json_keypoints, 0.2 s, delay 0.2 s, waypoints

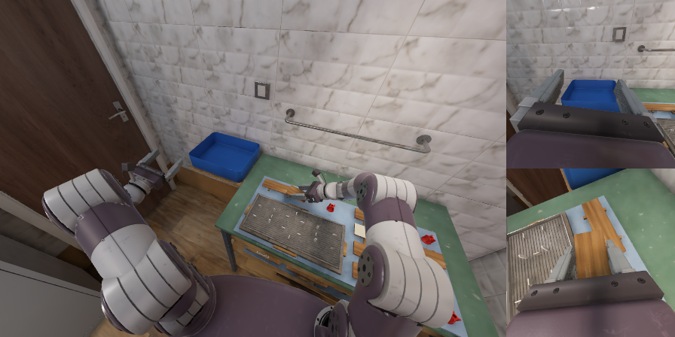R 557 -100 108, 36 67 -65, 89 -46 1, 57. L 443 430 333, 98 -16 7, -14 -97 -21, 94. Base. Camera 23 16 757, 70 14 -70, 19 -98 0
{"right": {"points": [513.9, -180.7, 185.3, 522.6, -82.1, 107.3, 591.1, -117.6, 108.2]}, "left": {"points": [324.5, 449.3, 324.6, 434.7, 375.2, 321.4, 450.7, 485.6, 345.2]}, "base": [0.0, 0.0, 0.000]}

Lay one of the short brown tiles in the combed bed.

{"right": {"points": [491.0, -138.1, 185.0, 499.7, -41.2, 107.2, 560.9, -68.9, 108.4]}, "left": {"points": [324.0, 449.0, 324.4, 434.2, 374.9, 321.3, 450.1, 485.3, 345.1]}, "base": [0.2, 0.3, 0.001]}
